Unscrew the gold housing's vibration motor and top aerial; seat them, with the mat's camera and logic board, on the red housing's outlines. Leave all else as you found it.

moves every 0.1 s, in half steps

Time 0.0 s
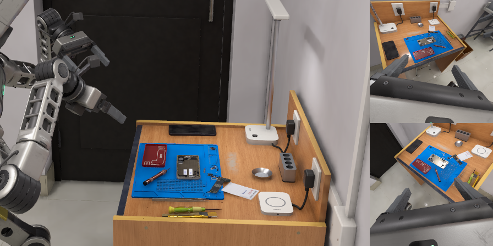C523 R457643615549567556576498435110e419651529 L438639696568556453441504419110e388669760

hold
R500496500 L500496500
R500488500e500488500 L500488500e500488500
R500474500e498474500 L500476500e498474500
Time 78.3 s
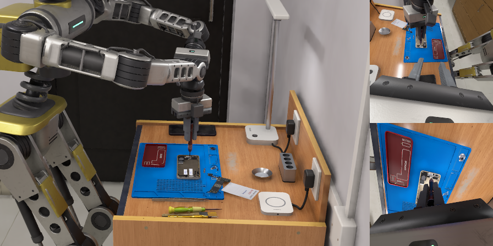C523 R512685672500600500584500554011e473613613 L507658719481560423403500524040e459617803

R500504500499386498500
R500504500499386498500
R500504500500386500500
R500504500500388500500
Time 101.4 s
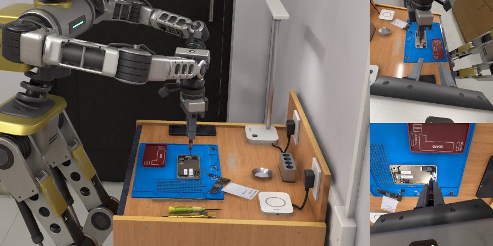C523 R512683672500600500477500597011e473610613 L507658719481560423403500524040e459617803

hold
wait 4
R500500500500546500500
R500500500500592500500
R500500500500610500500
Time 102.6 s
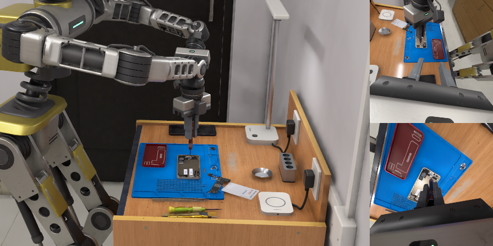C523 R512683672500600500579500561011e473611613 L507658719481560423403500524040e459617803

R500500500500612500500e499496498
R500500500500612500500
R501500502500612500500
R501500502500612500500
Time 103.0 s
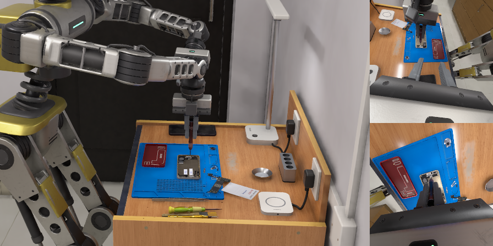C523 R512683672500600500598500482011e473610613 L507658719481560423403500524040e459617803

R500500500500612500500
R500500500500612500500
R500500500500612500500
R500500500500612500500
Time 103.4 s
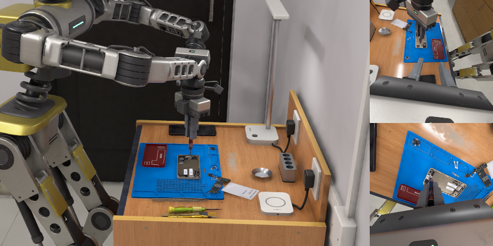C523 R512683672500600500562500422011e473611613 L507658719481560423403500524040e459617803

R499500498500612500500
R499500498500612500500
R500500500500612500500
R498500501500612500500
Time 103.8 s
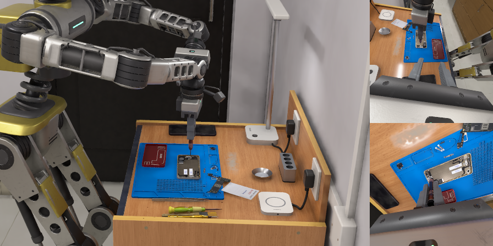C523 R512683672500600500474500403011e473612613 L507658719481560423403500524040e459617803

R498500501500612500500
R500500500500612500500
R500500500500612500500
R500500500500612500500e500498500
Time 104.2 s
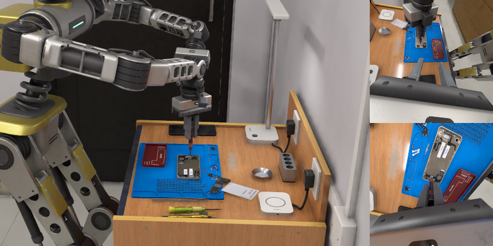C523 R512683672500600500411500454011e473614613 L507658719481560423403500524040e459617803

R500500500501606502500
R501498502501568502500
hold
R500500500
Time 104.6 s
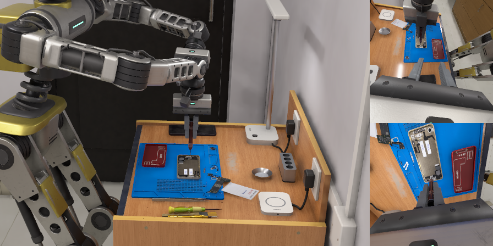C523 R512683672500600500400500503011e473613613 L507658719481560423403500524040e459617803

hold
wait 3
R500504500
R500508500
R500508500
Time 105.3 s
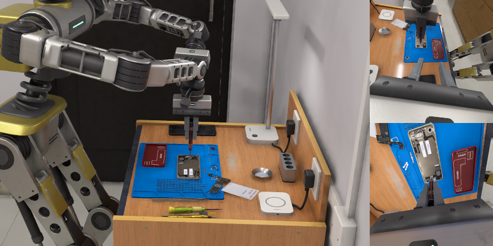C523 R512684672500600500400500502011e473614613 L507658719481560423403500524040e459617803

hold
R500504500
hold
hold
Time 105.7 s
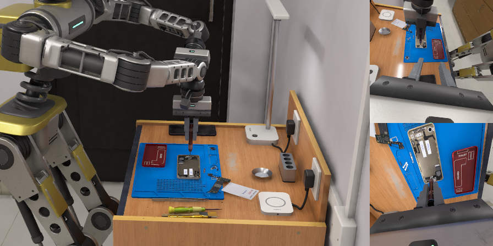C523 R512684672500600500400500502011e473614613 L507658719481560423403500524040e459617803

R500504500500456500500
R500504500500410500500
R500504500500390500500
R500504500500386500500
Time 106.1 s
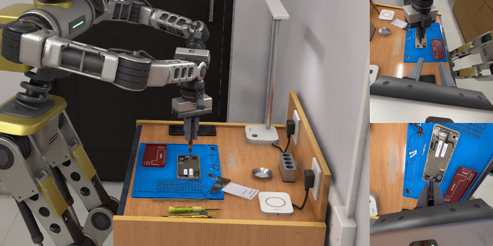C523 R512684672500600500412500452011e473614613 L507658719481560423403500524040e459617803

R500504500500386500500
R500504500500386500500
R500504500500386500500
R499504498502386499500
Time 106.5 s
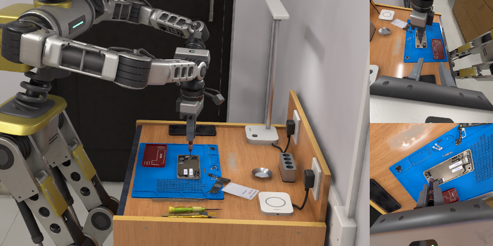C523 R512684672500600500487500401011e473613614 L507658719481560423403500524040e459617803

R499504498502388499500
R500504500500388500500
R500504500500386500500
R500504500500386500500
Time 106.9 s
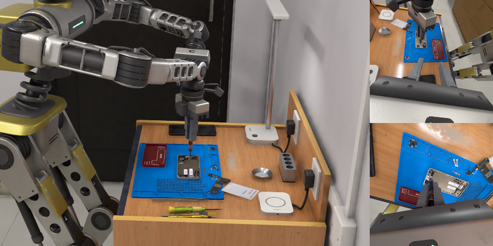C523 R512684672500600500564500423011e473612613 L507658719481560423403500524040e459617803

R500504500500386500500
R500504500500386500500
R500504500500388500500
R500504500500388500500
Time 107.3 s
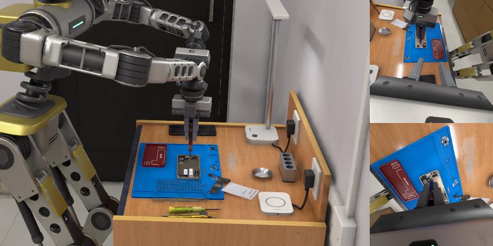C523 R512684672500600500600500494011e473611614 L507658719481560423403500524040e459617803

R500504500500386500500
R500504500500386500500
R499504498500386500500
R499504498500386500500
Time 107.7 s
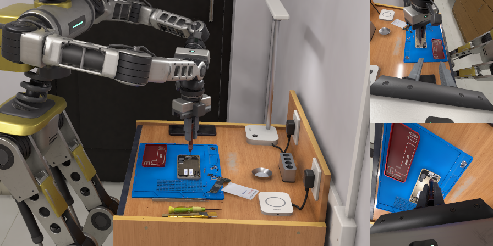C523 R512684672500600500571500570011e473611614 L507658719481560423403500524040e459617803

R499504498500386500500
R499504498500388500500
R500504500498388501500
R500504500498394501500
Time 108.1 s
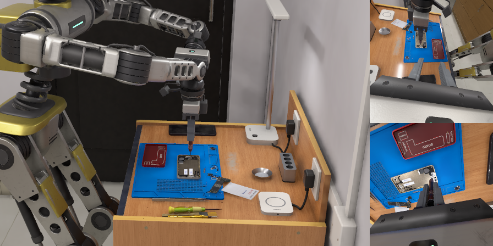C523 R512684672500600500497500600011e473610614 L507658719481560423403500524040e459617803

R499504498500432500500
R499504498500474500500
hold
hold
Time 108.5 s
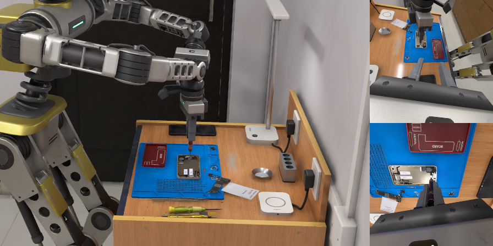C523 R512684672500600500477500597011e473610614 L507658719481560423403500524040e459617803

R499500498
R499496498
R500492500
R501490502
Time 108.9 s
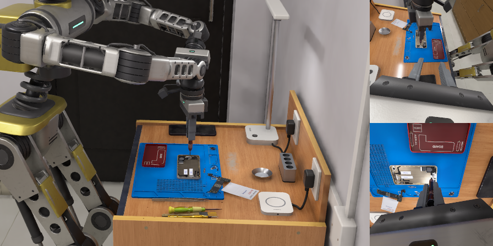C523 R512684672500600500477500597011e473610613 L507658719481560423403500524040e459617803

hold
R500498500
hold
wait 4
R500504500
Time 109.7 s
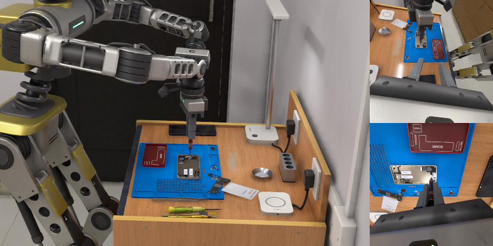C523 R512683672500600500477500597011e473609613 L507658719481560423403500524040e459617803

R501506502
R501506502
R501504502
R500504500
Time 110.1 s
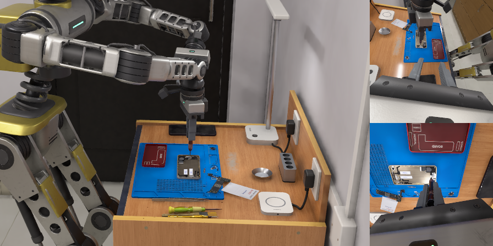C523 R512684672500600500477500597011e473610614 L507658719481560423403500524040e459617803

hold
hold
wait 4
R500498500
hold
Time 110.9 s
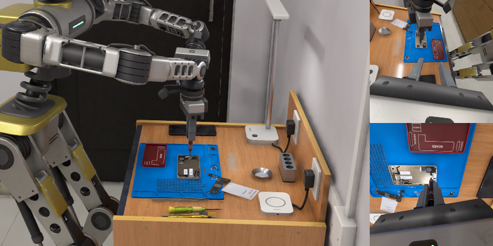C523 R512684672500600500477500597011e473610614 L507658719481560423403500524040e459617803

R500496500
R500494500
R500492500
hold
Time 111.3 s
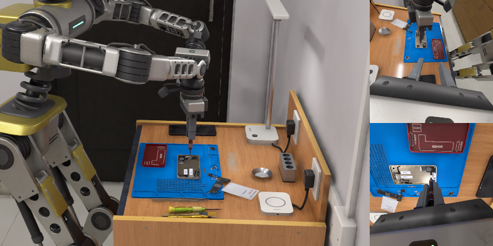C523 R512683672500600500477500597011e473609614 L507658719481560423403500524040e459617803

hold
hold
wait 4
R501496502500508500500
R503492501500520500500
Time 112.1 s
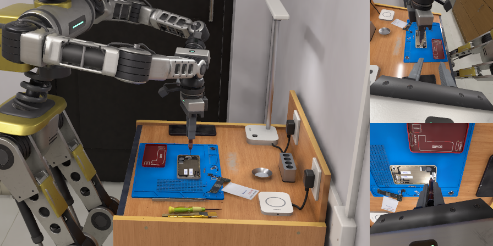C523 R512683672500600500479500598011e473609614 L507658719481560423403500524040e459617803

R506494500500542500500
R506498500500562500500
R507500502500580500500
R509500503500592500500
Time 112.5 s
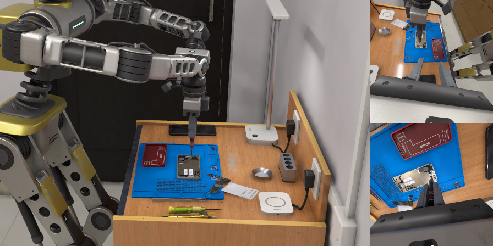C523 R513682672500600500522500598011e474609614 L507658719481560423403500524040e459617803

R511500503500598500500
R513500502500602500500e501498508
R511500501502602499500e502498506
R511500501502602499500e502498506
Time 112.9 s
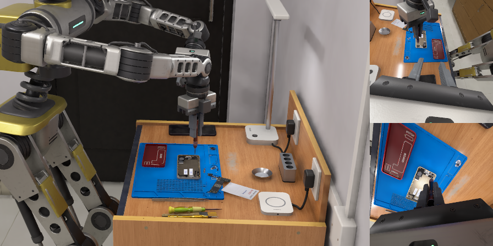C523 R516682673500600500582500557011e474609616 L507658719481560423403500524040e459617803

R511500501500602500500
R513500502500602500500
R511500503500602500500
R511500501500602500500
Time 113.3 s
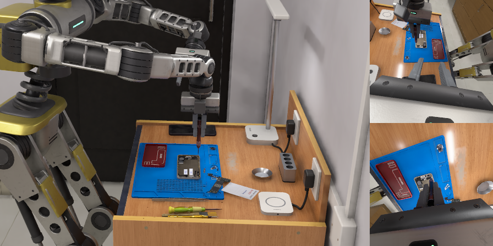C523 R518682673500600500599500485011e474610618 L507658719481560423403500524040e459617803

R511500501500602500500
R513500502500604500500
R511500503500604500500
R511500503500602500500
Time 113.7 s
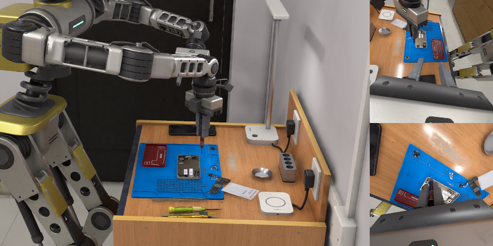C523 R521682673500600500561500421011e474610620 L507658719481560423403500524040e459617803

R511500503500602500500
R511500503500602500500
R511500501500602500500
R511500501500602500500
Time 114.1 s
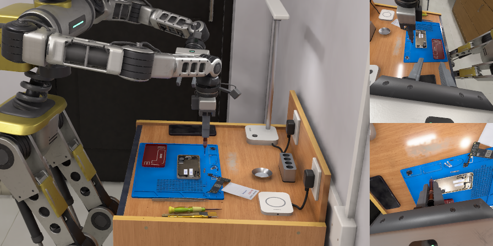C523 R523682674500600500490500400011e475611623 L507658719481560423403500524040e459617803

R511500501500604500500
R511500503500604500500
R511500503500602500500
R509500503500600500500
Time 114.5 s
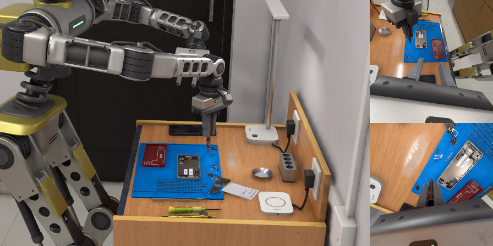C523 R526682674500600500424500435011e475611625 L507658719481560423403500524040e459617803

R509500501500594500500
R508502499500584500500
R506502500500568500500
R504504501500550500500
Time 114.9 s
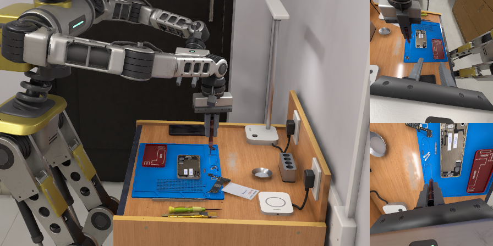C523 R527682674500600500400500491011e475612627 L507658719481560423403500524040e459617803

R503510501500526500500
R500516500500508500500
R494512500
R490504501500500500500
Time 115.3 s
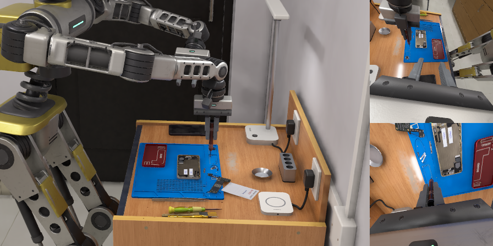C523 R527685675500600500400500503011e475613628 L507658719481560423403500524040e459617803

R487498500
R487496500
R489490499
R494482500
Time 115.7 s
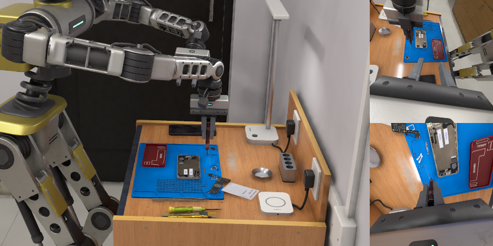C523 R524684675500600500400500503011e475612625 L507658719481560423403500524040e459617803

hold
hold
R500500500
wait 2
R495498497500504500500
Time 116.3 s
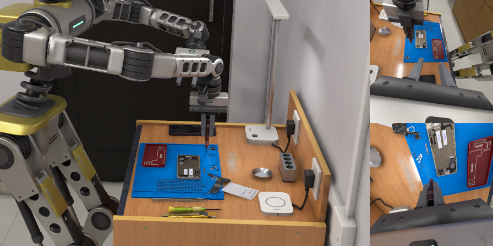C523 R524682674500600500400500503011e475611624 L507658719481560423403500524040e459617803

R488498495500508500500
R482498491500512500500
R478498490500516500500
R480498490501516502500
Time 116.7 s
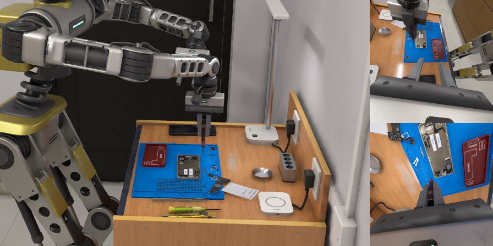C523 R521682673500600500401500511011e474610620 L507658719481560423403500524040e459617803

R482502491501514502500e498490482
R486508496500510500500e498494488
R493512498
R497510499
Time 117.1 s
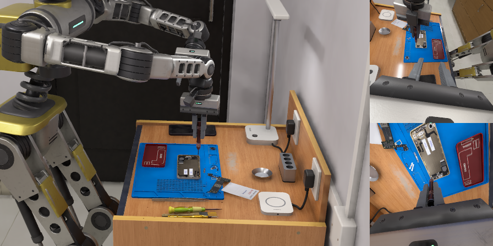C523 R518683672500600500402500519011e474610617 L507658719481560423403500524040e459617803

hold
hold
hold
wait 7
R500502500500488500500
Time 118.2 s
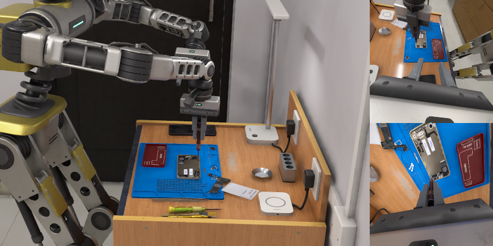C523 R518684672500600500402500518011e474610617 L507658719481560423403500524040e459617803

R500506500500478500500
R500506500500484500500
R500504500
R500504500
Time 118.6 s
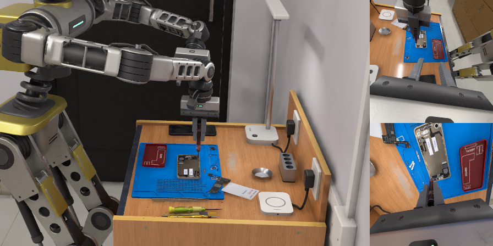C523 R518685672500600500400500508011e474611617 L507658719481560423403500524040e459617803

R498506501
hold
hold
R500502500
R501498502
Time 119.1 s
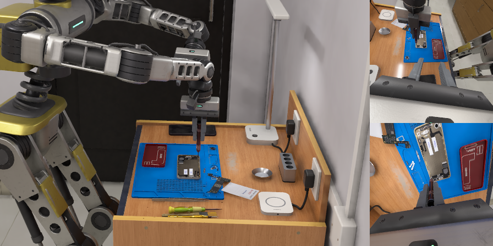C523 R518685672501600500400501508011e474611617 L507658719481560423403500524040e459617803

hold
R500502500
hold
R499504498
hold
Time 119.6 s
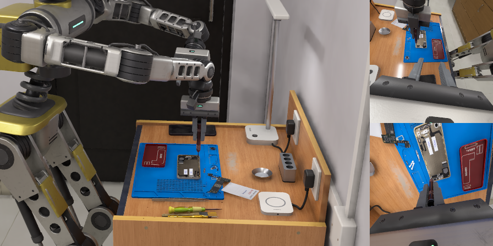C523 R518685672500600500400500508011e474611618 L507658719481560423403500524040e459617803

hold
R500504500500454500500
R500504500498408501500
R500504500498388501500
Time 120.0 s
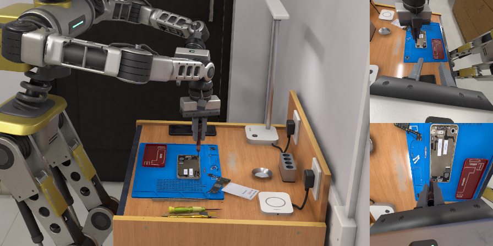C523 R518685672500600500406500466011e474611618 L507658719481560423403500524040e459617803

R500504500500386500500
R500504500500388500500
R500504500500388500500
R500504500500386500500
